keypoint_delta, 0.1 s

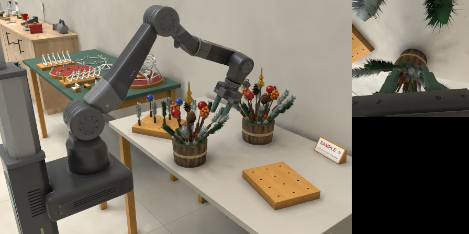R 162 563 1369, -39 92 0, 60 25 -76, 47. Base. Camera 756, -1 39 92, 100 3 0

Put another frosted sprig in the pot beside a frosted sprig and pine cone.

R501500500499500500499500500 B500500500
